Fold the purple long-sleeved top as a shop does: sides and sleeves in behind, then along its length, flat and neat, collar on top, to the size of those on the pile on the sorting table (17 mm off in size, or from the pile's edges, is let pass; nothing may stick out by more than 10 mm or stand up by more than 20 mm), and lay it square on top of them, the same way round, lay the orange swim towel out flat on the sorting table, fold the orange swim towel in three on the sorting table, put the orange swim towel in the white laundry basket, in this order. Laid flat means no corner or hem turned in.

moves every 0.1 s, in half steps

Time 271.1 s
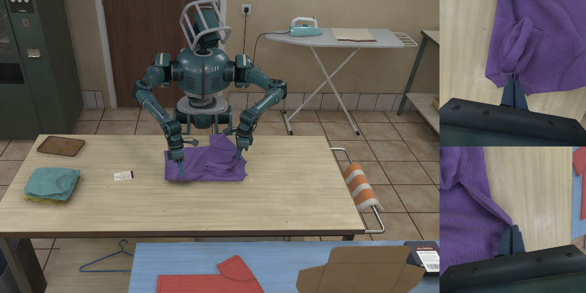C536 R466786574519592467512464407003e415725654 L528780602483599499496500600002e575725666

R495494528512500501500
R494496536516500502500
R496500539520500500500
R494504540520500500500e496492500
R497512541521500502500
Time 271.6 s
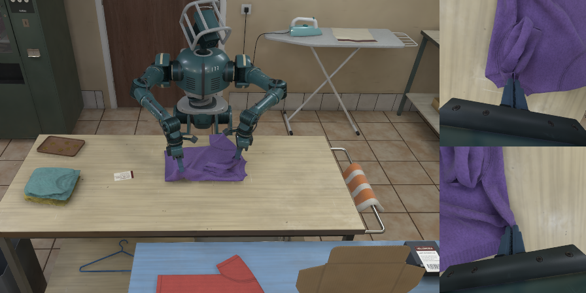C536 R465786583518596481512479403003e413724655 L528780602483599499496500600002e575725666

R496516539521500502500
R497520537521500502500
R494522531518500501500
R497526528517500499500
R497530523515500500500
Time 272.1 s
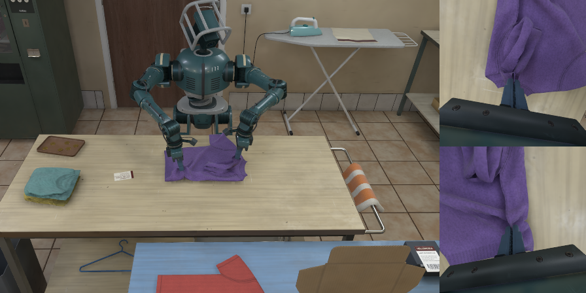C536 R464792592518598497512495401003e412726655 L528780602483599499496500600002e575725666

R498526516512498501500
R499520512507498501500
R499510507504500500500
hold
hold
hold
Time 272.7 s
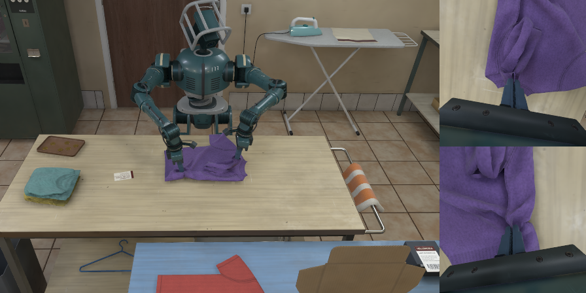C536 R464795594518598502513500401003e413729654 L528780602483599499496500600002e575725666

R500502500500500500517
hold
hold
hold
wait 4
R500490500
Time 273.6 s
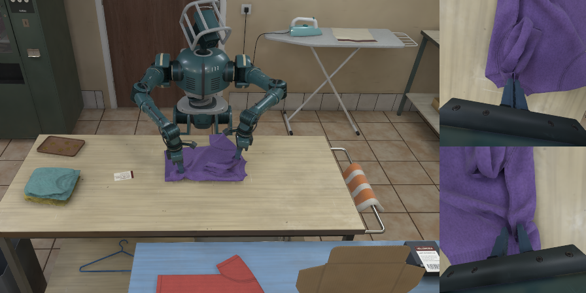C536 R464795594518598502513500401020e413729654 L528780602483599499496500600002e575725666

R497482499
R492474497500502500500
R485474496500504500500
R476482491500506500500
R469492485500508500500e491490504
